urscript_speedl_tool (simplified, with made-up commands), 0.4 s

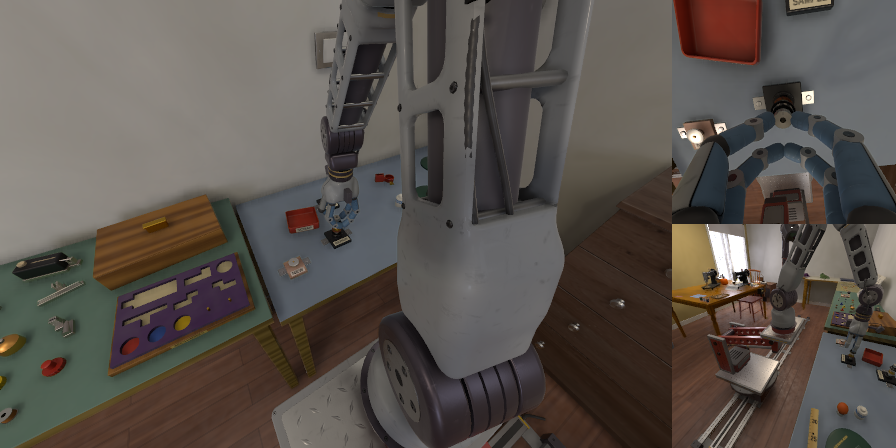R 10 457 472, 0 100 0, 92 0 40, 14, tips 19 -16 146, 18 15 146, -18 6 143, -18 -6 143. Base. Head -31 45. Camera 549, 0 71 71, 100 0 0

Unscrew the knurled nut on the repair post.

speedl(in_tool([0.018, 0.035, -0.001, 0.01, -0.01, -2.20]), a=5)
rq_move(255)
set_thumb([0.000, 0.000, 0.000])
set_index([0.000, 0.000, 0.000])
set_middle([0.000, 0.000, 0.000])
set_ring([0.000, 0.000, 0.000])
set_base([0.000, 0.000, 0.000])
set_head([0.00, 0.00])
